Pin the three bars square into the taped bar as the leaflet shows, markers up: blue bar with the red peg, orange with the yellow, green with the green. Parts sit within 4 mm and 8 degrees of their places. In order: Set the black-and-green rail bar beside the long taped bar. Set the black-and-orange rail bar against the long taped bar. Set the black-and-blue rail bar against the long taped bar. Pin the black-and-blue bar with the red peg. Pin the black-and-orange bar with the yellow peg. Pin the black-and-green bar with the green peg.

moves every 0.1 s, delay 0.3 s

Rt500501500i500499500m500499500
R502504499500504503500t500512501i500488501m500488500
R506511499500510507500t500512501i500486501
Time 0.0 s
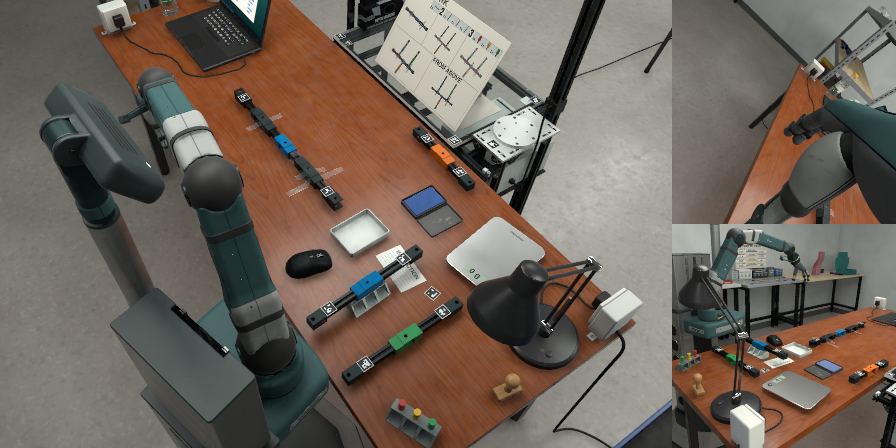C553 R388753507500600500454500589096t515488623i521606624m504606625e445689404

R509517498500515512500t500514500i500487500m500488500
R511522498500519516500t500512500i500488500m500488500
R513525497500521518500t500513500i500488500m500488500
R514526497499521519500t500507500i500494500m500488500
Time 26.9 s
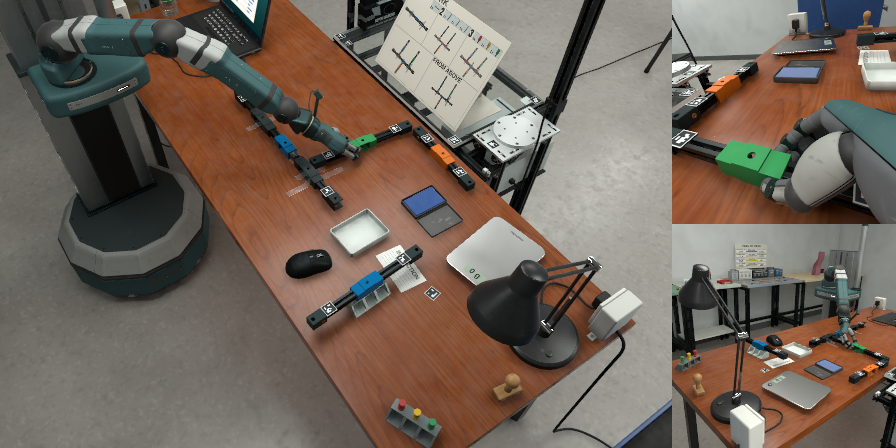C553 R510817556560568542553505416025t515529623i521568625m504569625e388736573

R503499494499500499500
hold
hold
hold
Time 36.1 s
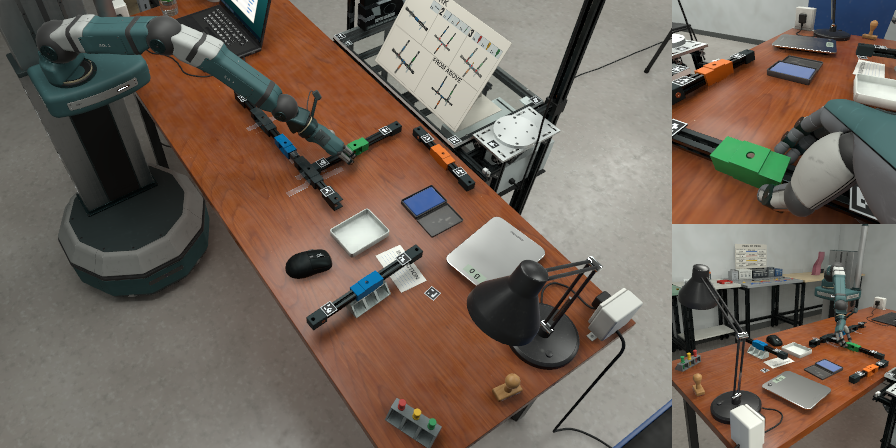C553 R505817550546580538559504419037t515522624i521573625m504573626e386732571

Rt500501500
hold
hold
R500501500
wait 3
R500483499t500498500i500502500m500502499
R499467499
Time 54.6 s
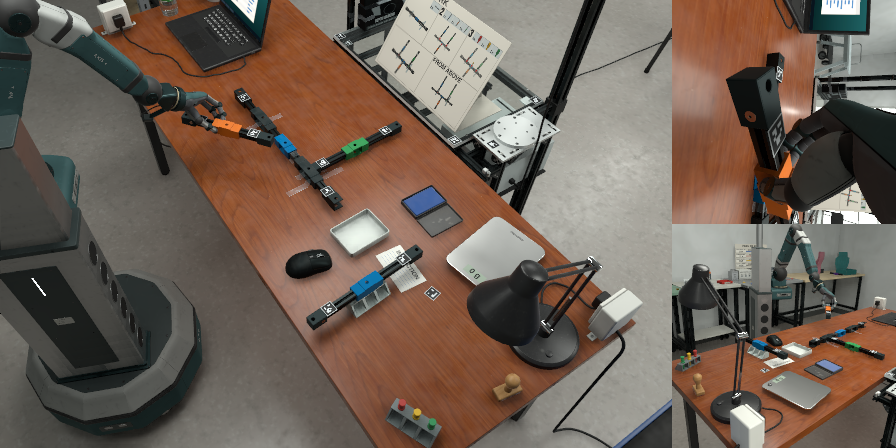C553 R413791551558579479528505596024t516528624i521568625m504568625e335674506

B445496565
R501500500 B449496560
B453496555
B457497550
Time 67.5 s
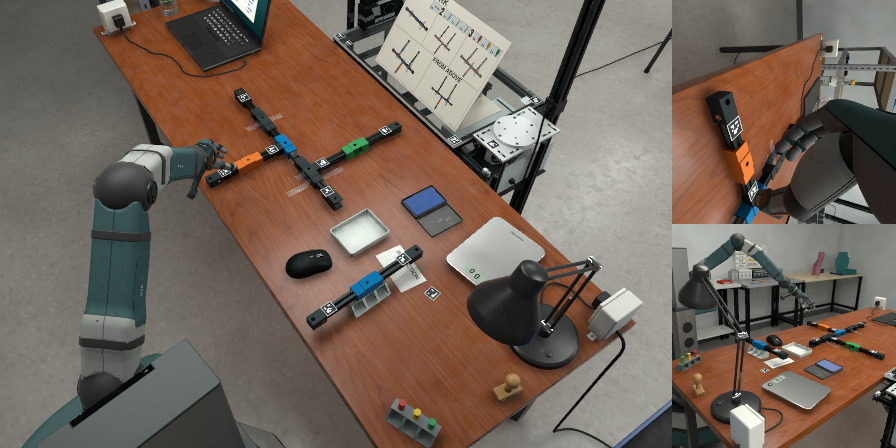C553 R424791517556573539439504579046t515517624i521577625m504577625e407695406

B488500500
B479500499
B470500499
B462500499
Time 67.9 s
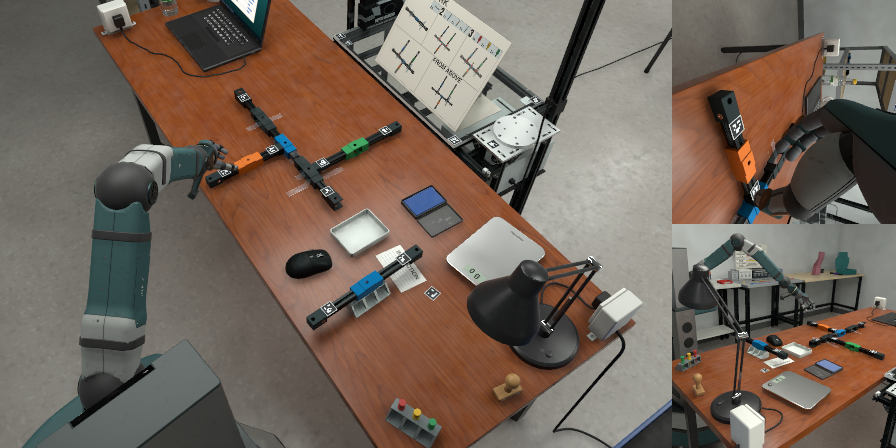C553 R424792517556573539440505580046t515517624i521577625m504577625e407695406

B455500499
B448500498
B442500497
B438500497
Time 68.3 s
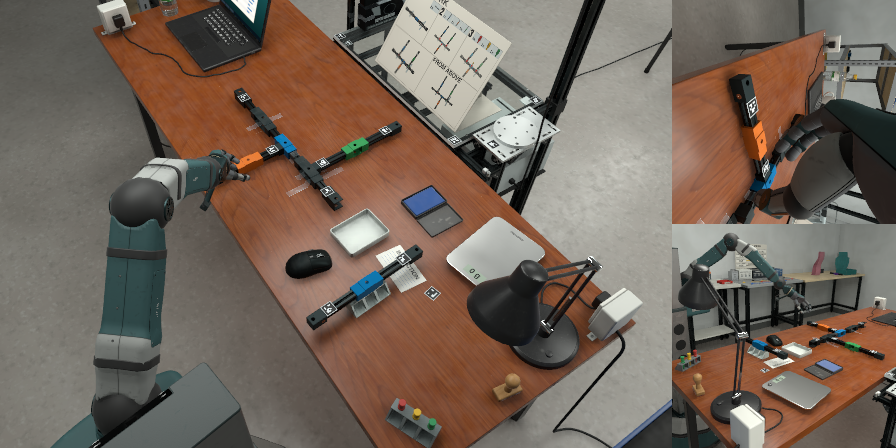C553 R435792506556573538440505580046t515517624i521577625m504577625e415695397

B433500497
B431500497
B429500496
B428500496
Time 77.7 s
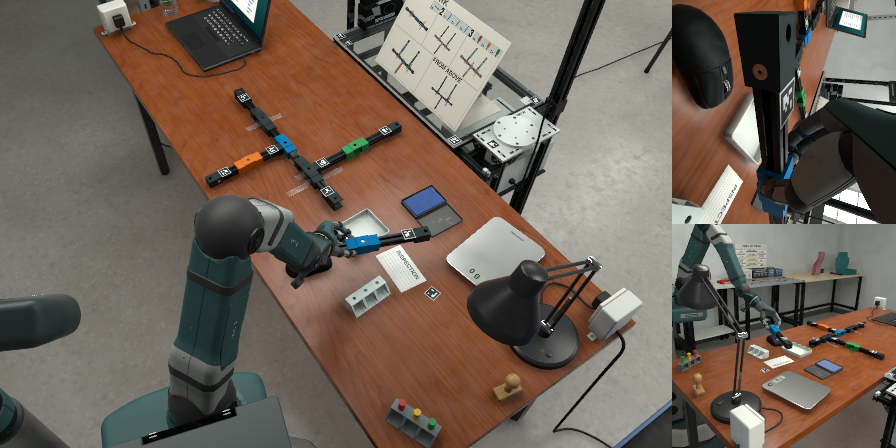C553 R505792446569571516473505596024t515527624i521566625m504566626e457675371

B569497462
B567498464
B564498466
B560498467
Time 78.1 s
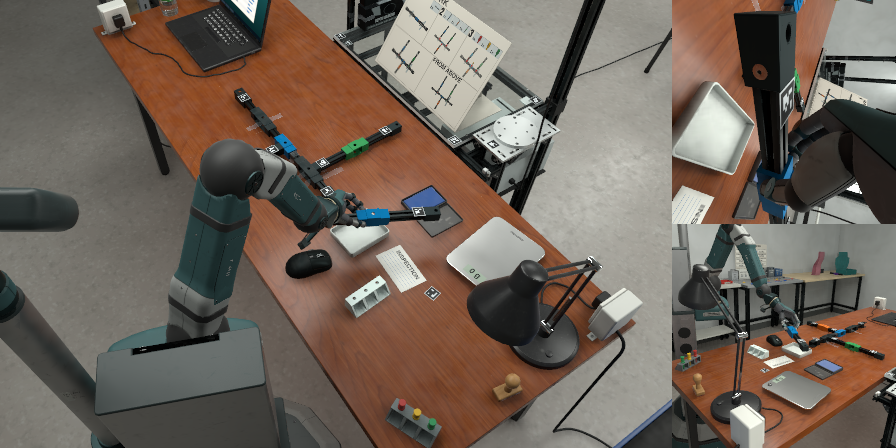C553 R512792468570571507485505599024t515527624i521566625m504566626e455675399

B556498468
Ri499479493m500487494 B551498472
B547498475
B542499478
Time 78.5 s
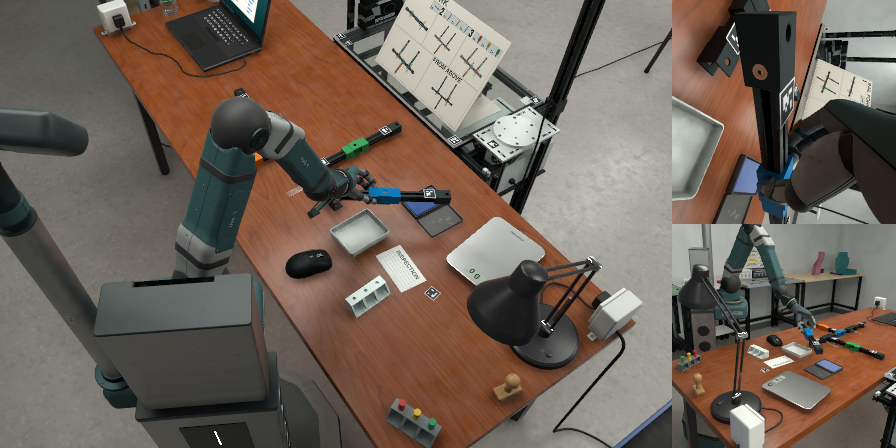C553 R521792489570571499496505600024t515527624i521566625m504566626e456675424

B536499481
B530499483
R500499499 B525499486
R499499500 B519499491
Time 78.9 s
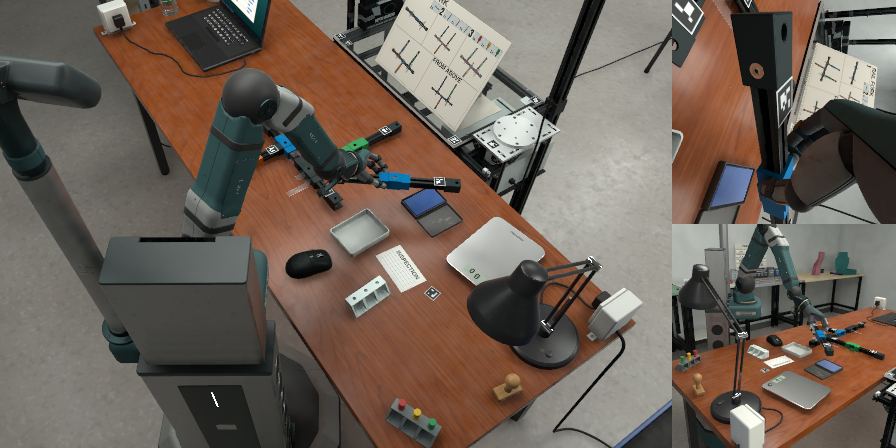C553 R528792501570571493504505600024t515527624i520567625m504566625e459675442

B512499494
B506500497
hold
hold
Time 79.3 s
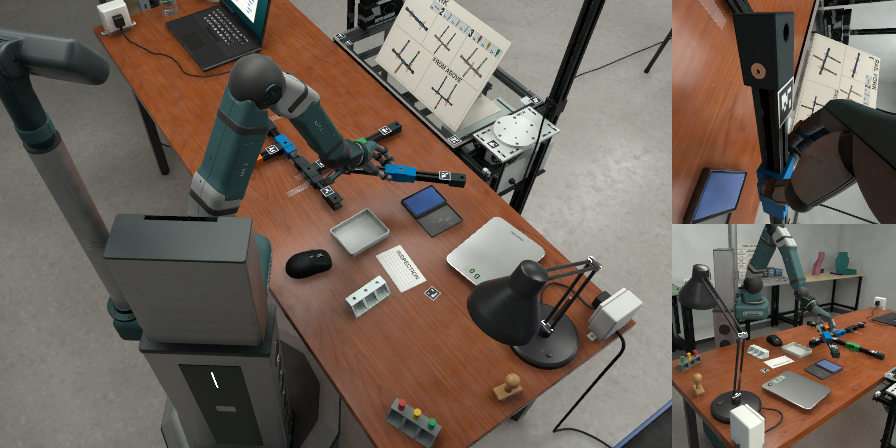C553 R531792508570571491507505600024t515527624i520567625m504566625e461675452

hold
R485501509500496500500 B500500500
R470502520500492500500
R458503528500489499500
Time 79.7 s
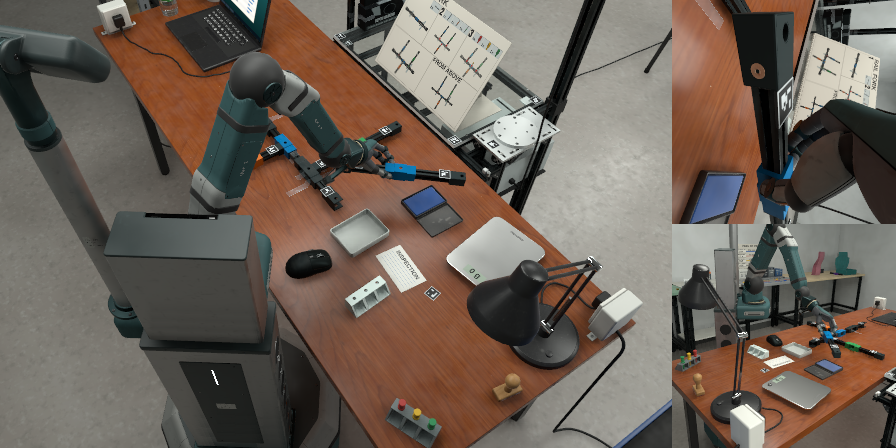C553 R531792508570571491508505600024t515527624i520567625m504566625e461675454

R452504532500487500500
R449504535500485500500
R447504536500485500500
R446504536500485500500
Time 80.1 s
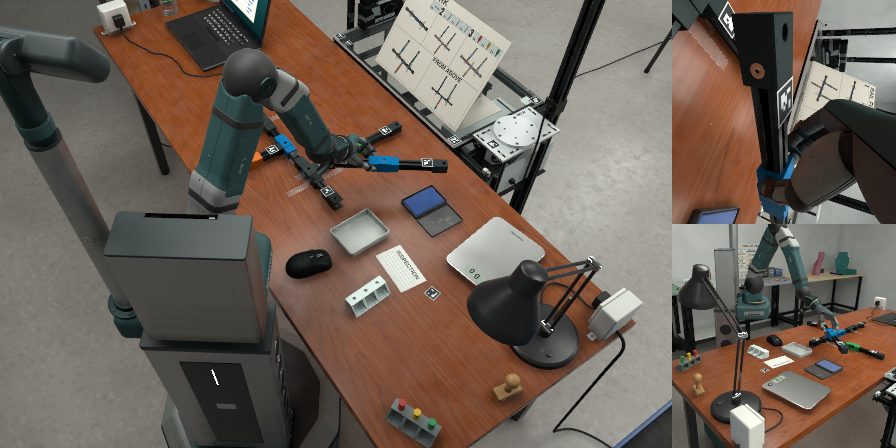C553 R518793517570571500495505600024t515527624i520567625m504566625e458674456

R447504536500485500500
R446505537501485500500
R446505537501486501500
R446504536500486501500
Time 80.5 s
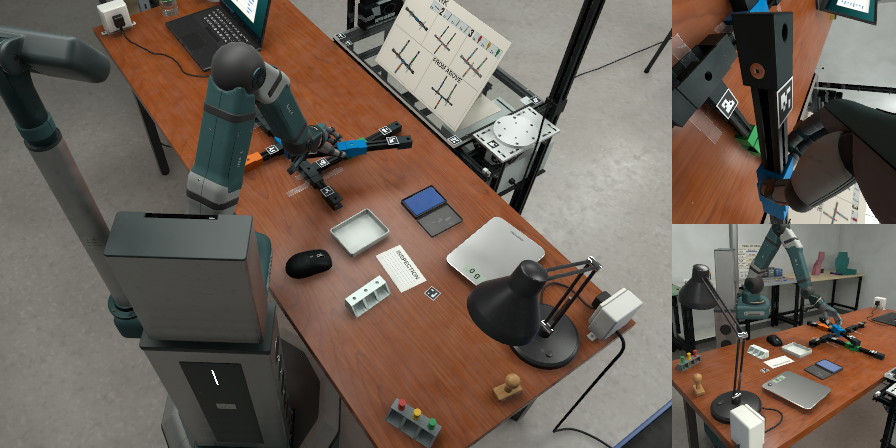C553 R497795533569571514474506596024t515527624i520567625m504566625e452675462

R448504534500487500500
R456503529501489500500
R467502521500492500500
R481500512
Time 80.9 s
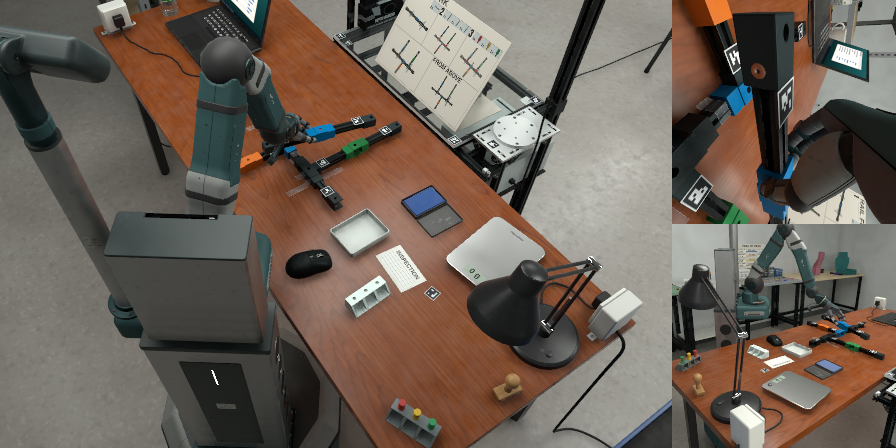C553 R476797548564571528455506589024t515527624i520567625m504566625e446677469

hold
R497500501501500500500t501531488
hold
hold
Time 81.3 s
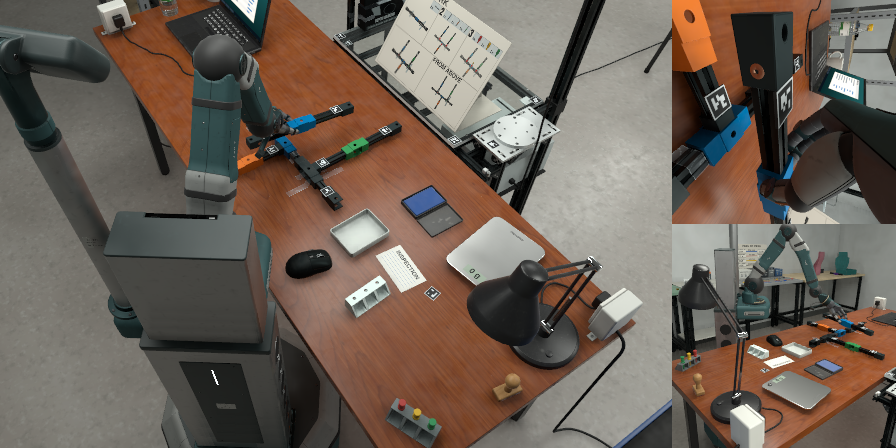C553 R465798556561571534447506584024t515527624i520567625m504566625e441679473

R500499500
hold
hold
R500498501
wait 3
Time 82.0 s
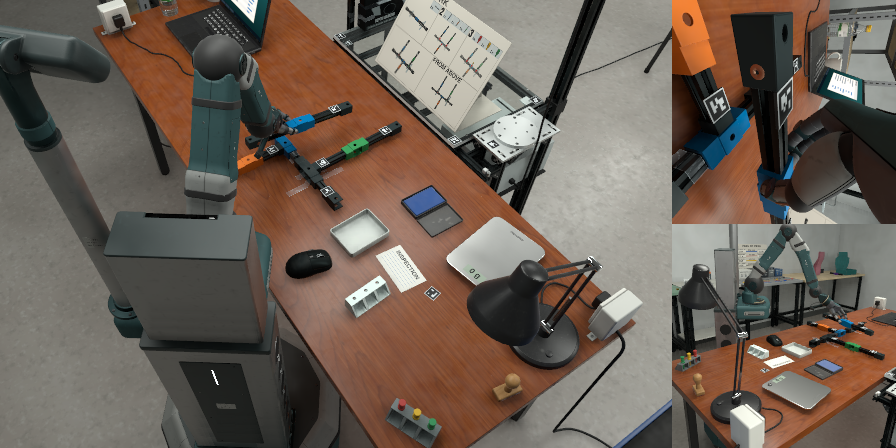C553 R464798556561571535446505584024t514527624i520566625m504566625e441679473

R504501516
R508503535
R511504549
R511504556
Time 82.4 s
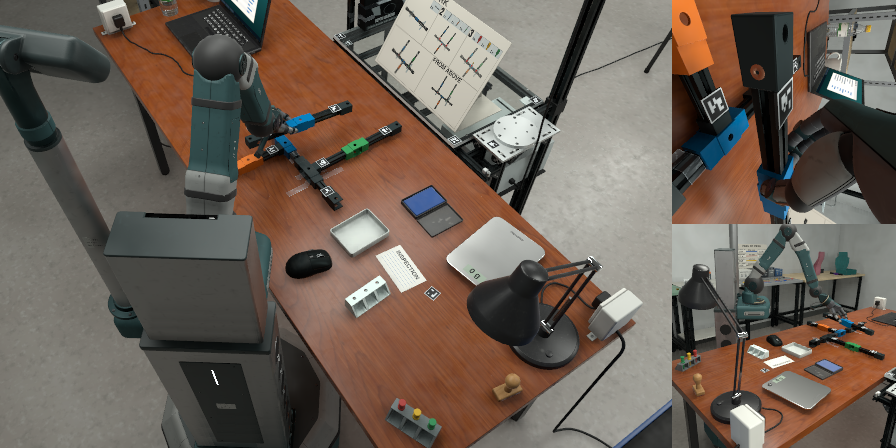C553 R464798556561571535446505584024t514527624i520566625m504566625e441679473

R511504559
R512504561
R512504560501500500500
R511506557
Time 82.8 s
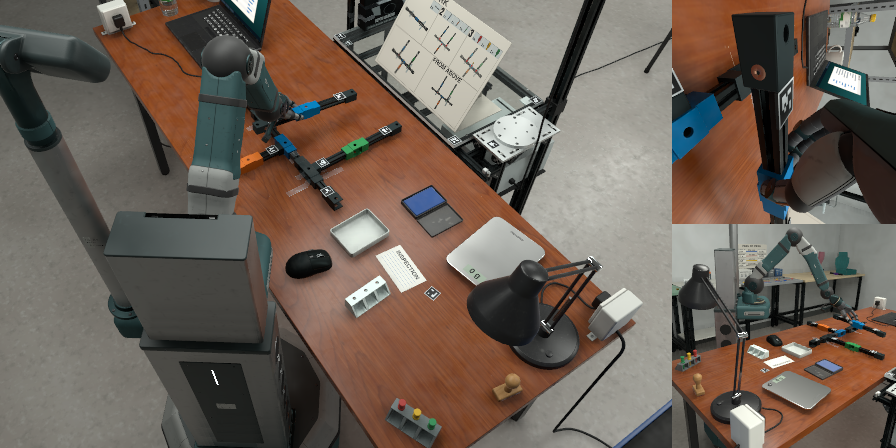C553 R469799575561571534447505584024t514527624i520566625m504566625e443687483

R507515543
R504524526
R501528512
R500528504
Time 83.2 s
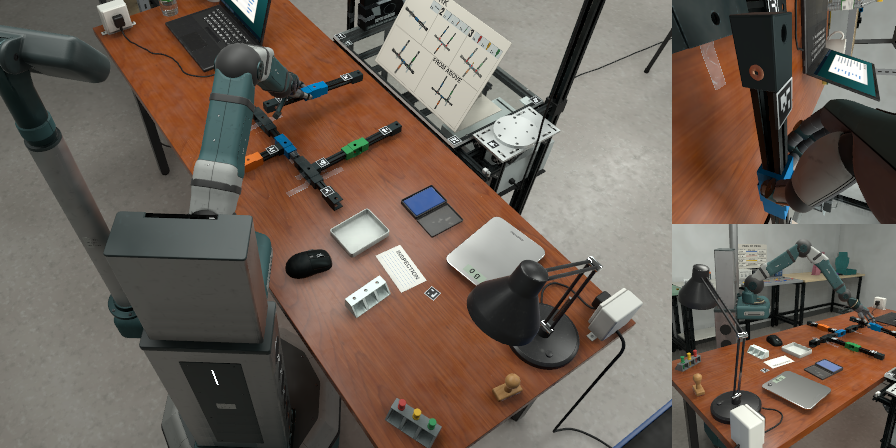C553 R474802600561572534447505584024t514527624i520566625m504566625e446701496

R499523500
R499516499
R497508498
R495504497
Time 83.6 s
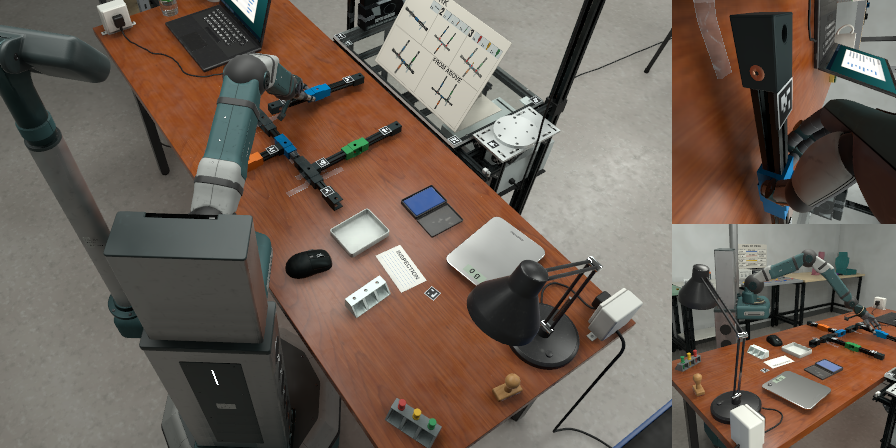C553 R476813608561571534447505584024t514527624i520566625m504566625e448712503

hold
hold
R500499500500500500500
hold
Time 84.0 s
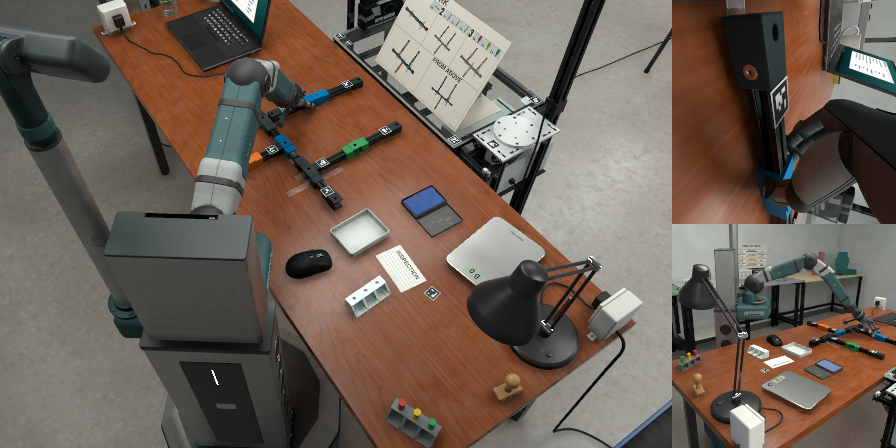C553 R474818607561571535446505584024t514527624i520566625m504566625e447715504

hold
R499500499
R497501498
R495501497500499500500
R494500497
R496500498
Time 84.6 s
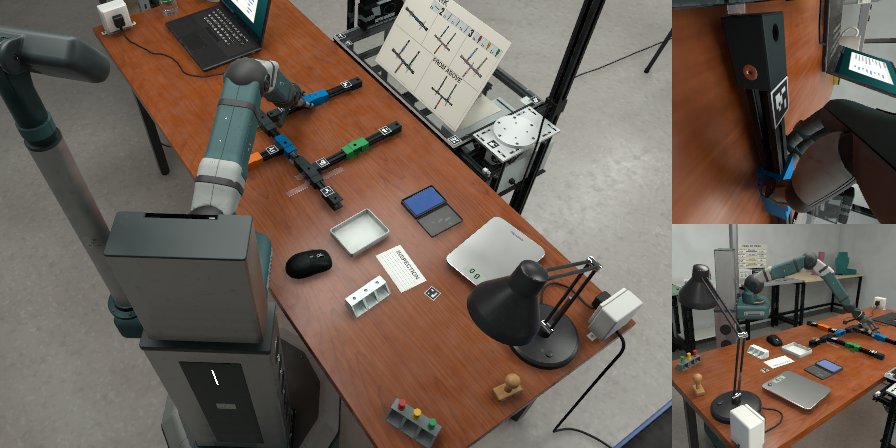C553 R474818607561571535446504584024t514527624i520566625m504566625e447715504

hold
hold
R496500497500499500500
R491500495500498499500
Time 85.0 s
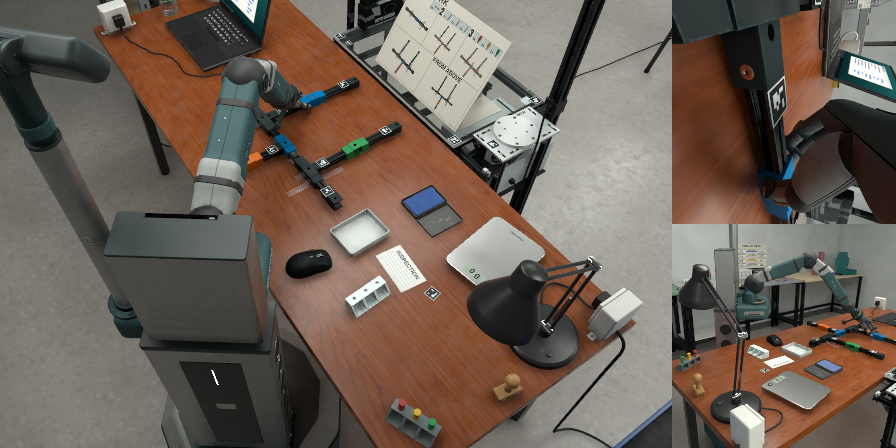C553 R472818606560571536445504584024t514527624i520566626m504566625e446714504

R489500494500498499500
R490500495500498500500
R493500497
hold
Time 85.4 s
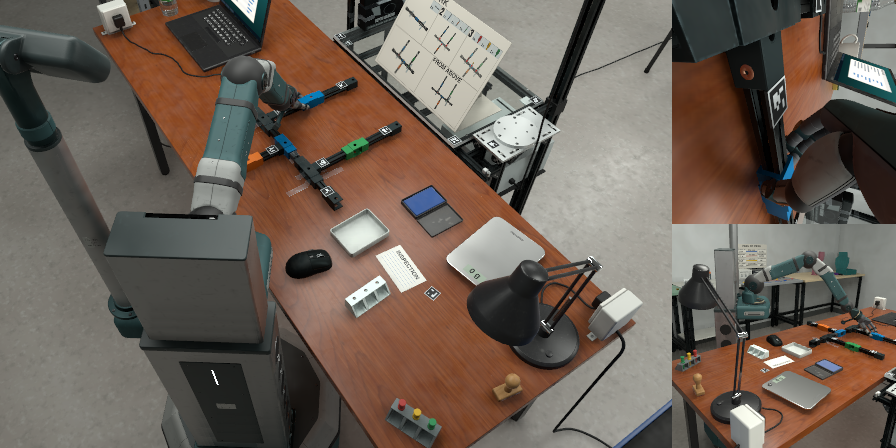C553 R470818605560571537444505583024t514527624i520566625m503566625e446713504

hold
hold
Rt501516495i501489497m501493497
Rt500501500i500499500m500499500
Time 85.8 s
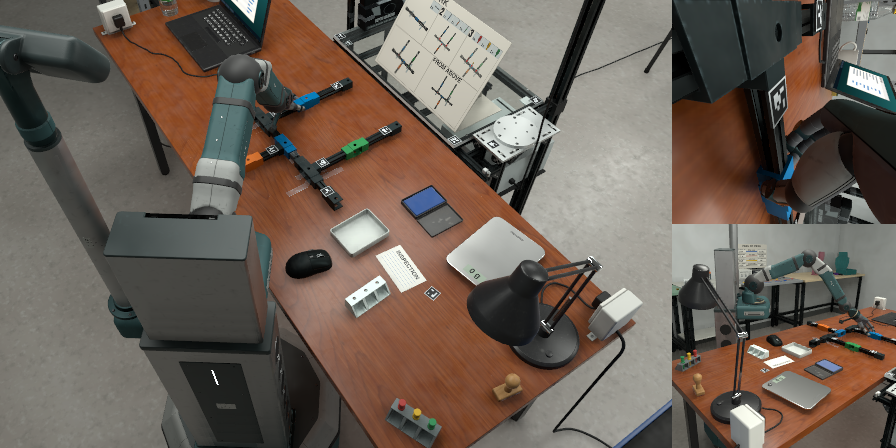C553 R467818603560571538443505582024t514527624i520566625m503566625e444712503

Rt500498500i500502500m500502500
Rt500497500i499505500m500504500
Rt500492500i500510500m500510500
Rt501492500i500508500m500508500
Rt501495500i501503500m500504500
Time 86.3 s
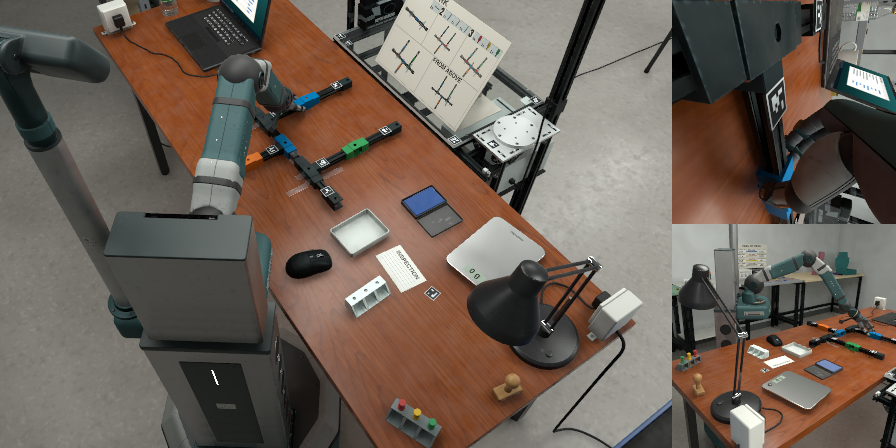C553 R467818603560571537443505582029t514524624i520568626m504568625e444712503

Rt501499500
Rt500501500
Rt500501500
hold
hold
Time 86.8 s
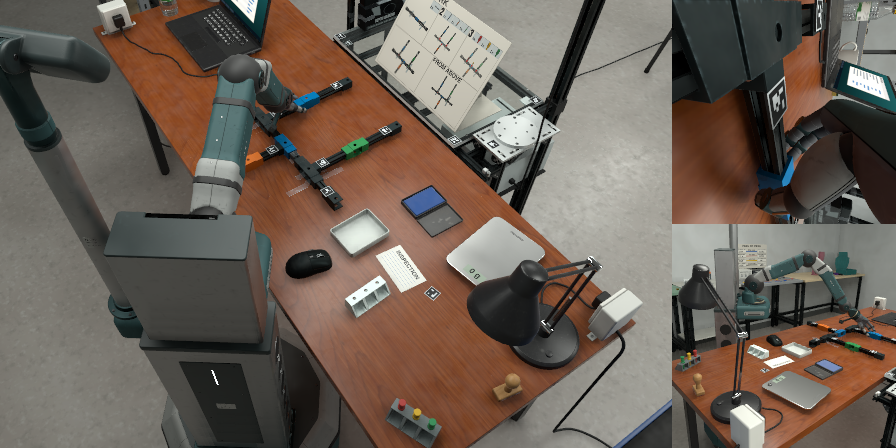C553 R467818603560571537443505582043t515517624i521576626m504576625e444712503

R500483500t500498500i500502500m500502500
R500467499t500505500i500494500m500495500
R501458493
R503461485500501500500t500505500i500493500
R507471466500502500500t500505500i500495500m500495500
R509482448500503500500t500504500
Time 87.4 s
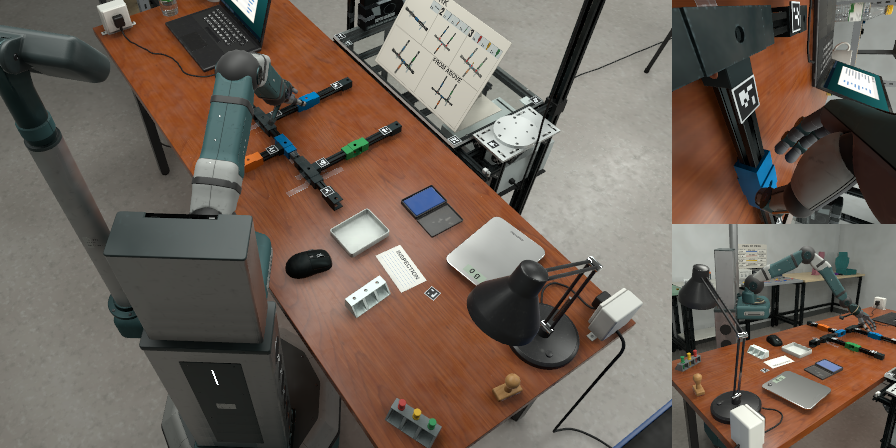C553 R467809603560571538443504582038t515520624i521573626m504574625e444707501

R511488438500504501500t500503499i500496499m500499499
R512491436500505501500t501511498i500492498m501496499
R512491435500506501500t500501500i500501500m500499500
R513491435500506501500
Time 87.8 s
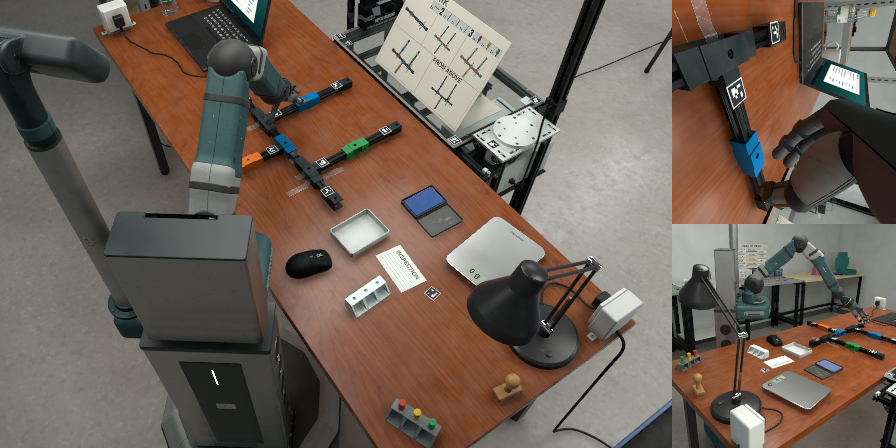C553 R469799590561571537445504583028t515525625i521567626m504568625e444693490

R513492436500506500500
R513492438500507500500
R511493448500506501500
R509495462499505500500
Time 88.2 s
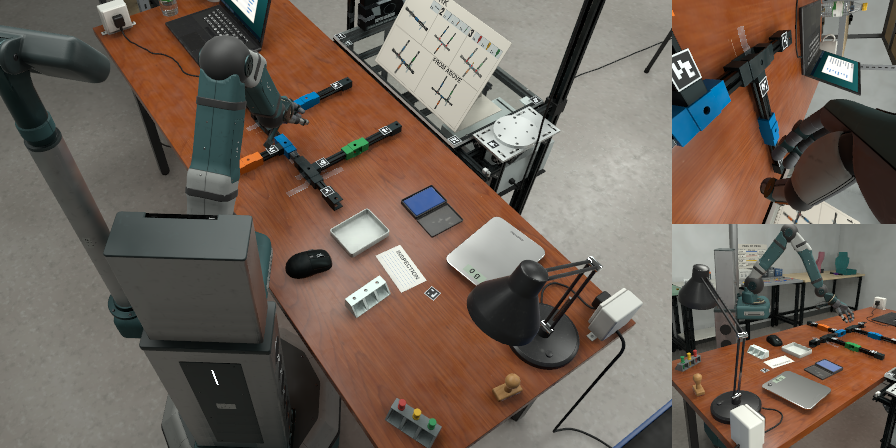C553 R473794559563571532452502588023t515528624i521566625m504567625e444680475

R507498479499503500500
R504500492
hold
hold
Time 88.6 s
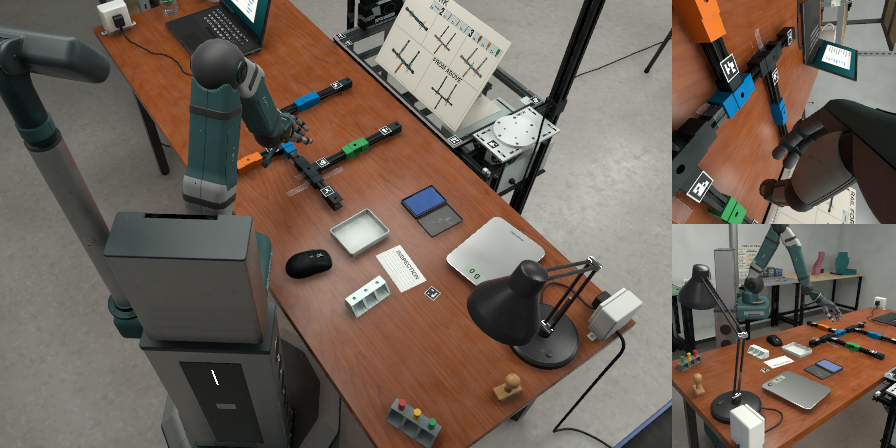C553 R476792539565571528459502591025t515527624i521567626m504567625e443673462

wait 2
Rt500499500i500502500m500499500
Rt500491502i499512502m501493496
Rt500477502i497524502m501481478
Rt500467499i495532498m502480463
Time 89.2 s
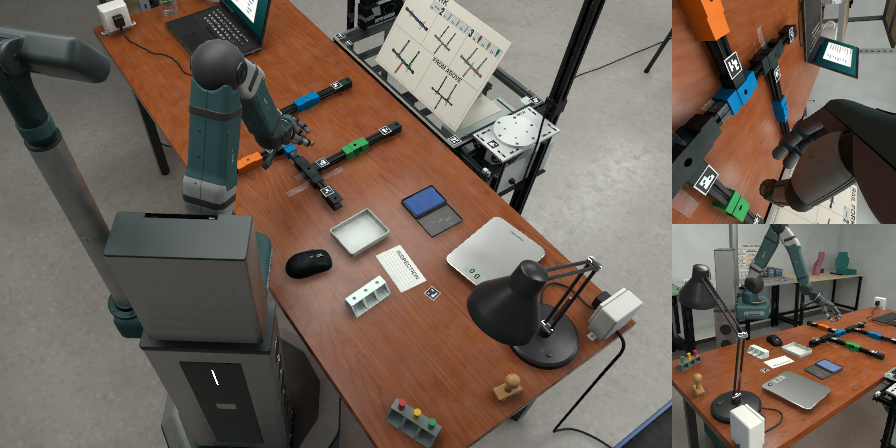C553 R477792538565571527460502591025t515527624i521567626m504567625e443673461

Rt500472497i495525496m503489461
Rt500482497m502496473
Ri499505498m500499489
Rm500499495
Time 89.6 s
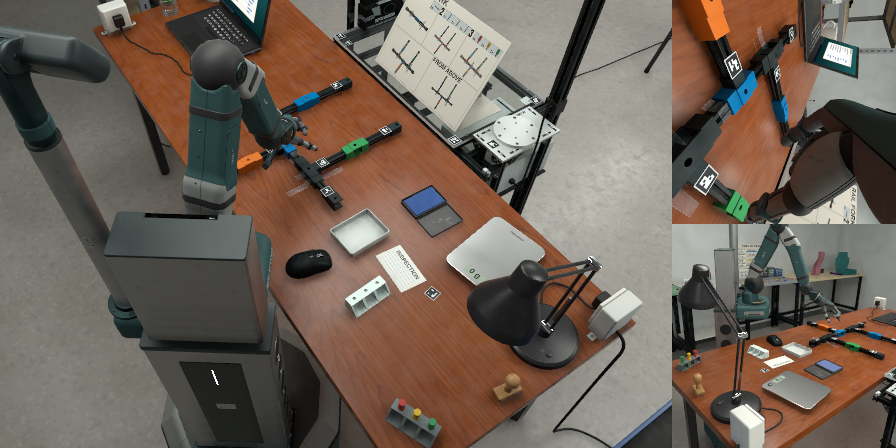C553 R477792538565571527460502591049t515506626i518591627m505547602e443673461

hold
hold
hold
hold
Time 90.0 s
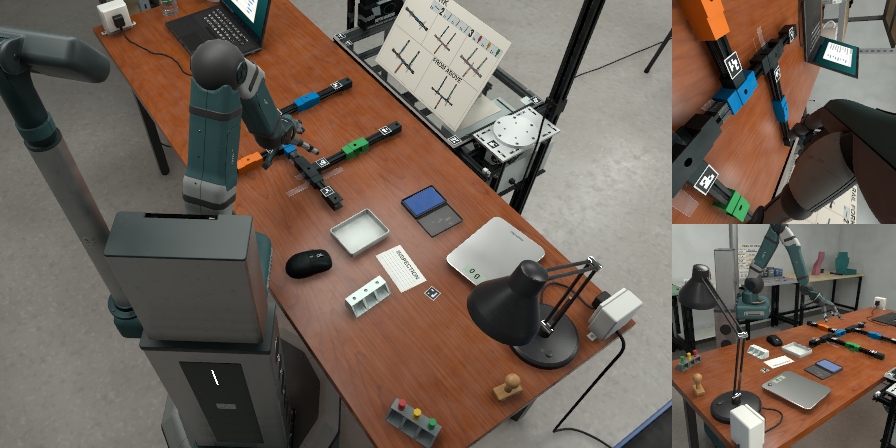C553 R477792538565571527460502591071t515488623i515605623m507544575e443673461

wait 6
B500500499
B498500494
B496500486
B494500478
R501500500 B491500470
R501500500 B489500461
B487501454
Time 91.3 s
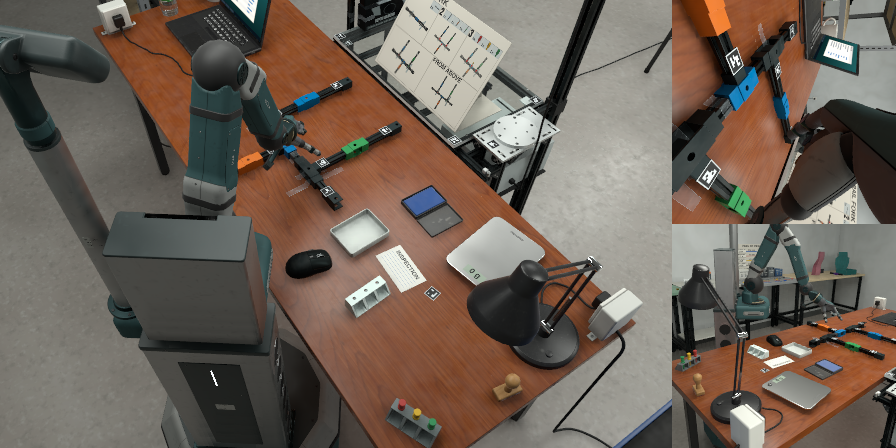C553 R479792537565571526461502592072t515488623i515605623m507544574e444673460

B485501447
B483501442
R500500499 B481501436
R501500499 B479501431
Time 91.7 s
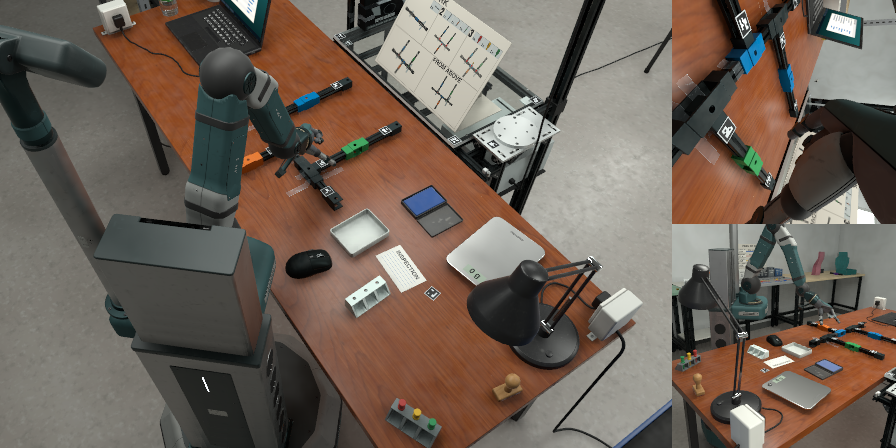C553 R492792526568571518472502596072t515488623i515605623m507544574e449673453

B478501425
B478502421
B477502419
B476502418
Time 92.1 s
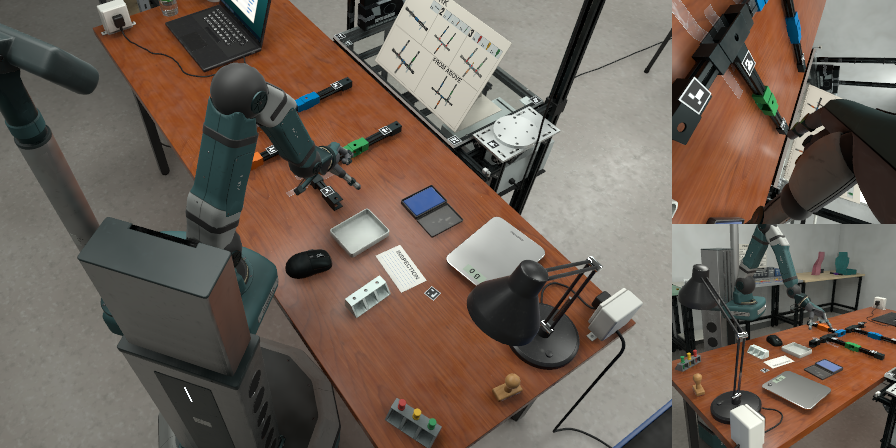C553 R511792505570571505490503599072t515488623i515605623m507544574e455673442

B475502417
B475502415
B475502416
B476502417
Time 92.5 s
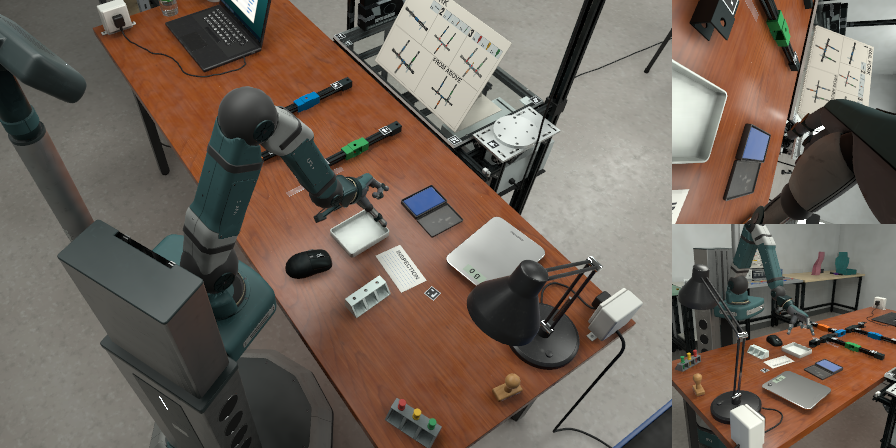C553 R529792474569571489514503599072t515488623i515605623m507544574e459673426

B476502419
R500500500500500500500 B477502421
B478502425
B480502430
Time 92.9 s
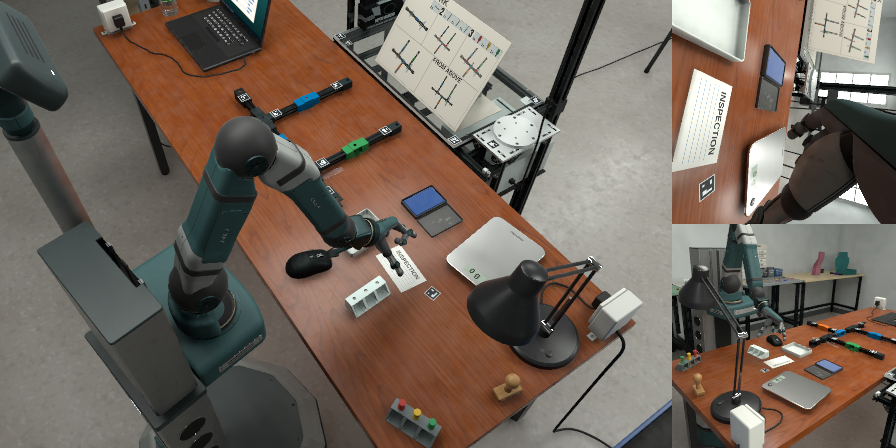C553 R539792437564571472538502592072t515488623i515605623m507544574e460673408

B481502435
B482501440
B484501447
B486501453
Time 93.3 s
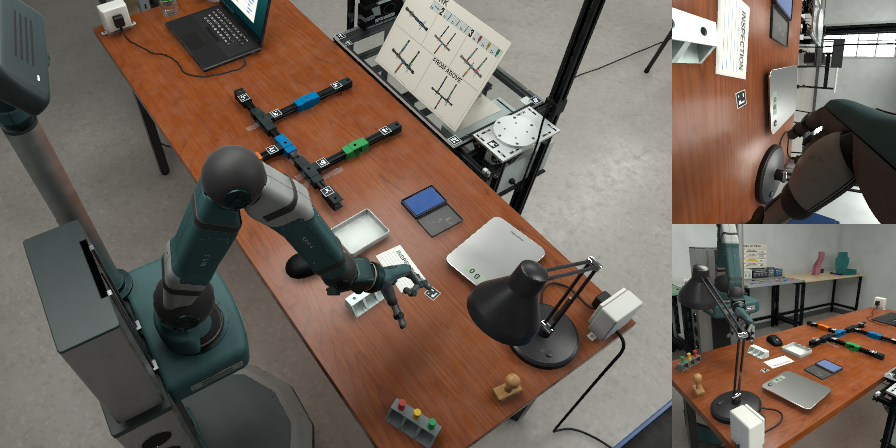C553 R540792403556571458558502581072t515488623i515605623m507544574e456673392

B488501459
R500500500 B491501467
B493501475
R500500501 B495501483
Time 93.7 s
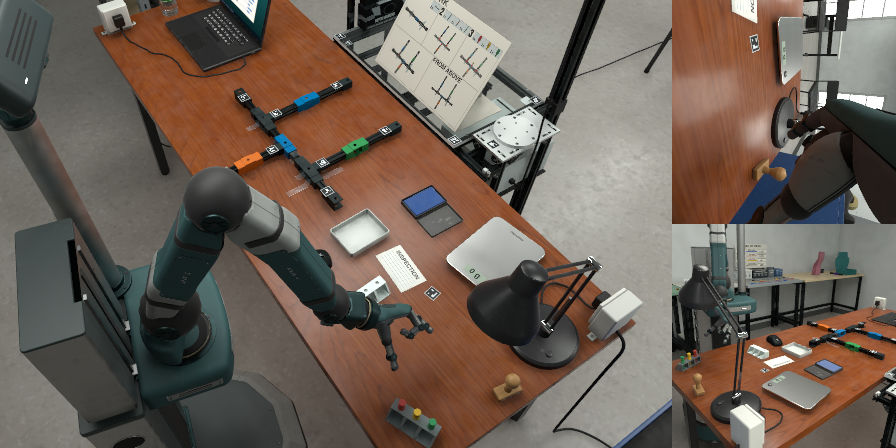C553 R536792378548571449570502571072t515488623i515605623m507544574e451673381

R500500501 B498501491
hold
hold
hold
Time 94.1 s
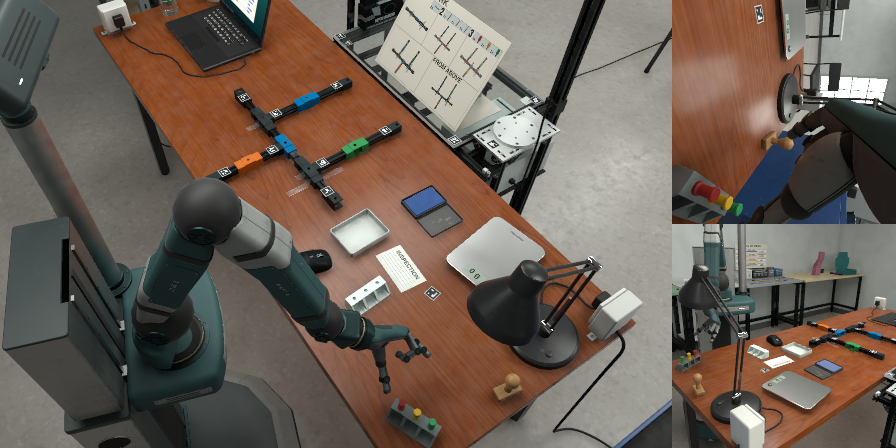C553 R533792367544571446576502565072t515488623i515605623m507544574e449673376

B500500500
R500501498t500510501i500490502
R498507489501503500500t500517501i500481502
R497514478501507499500t500515501
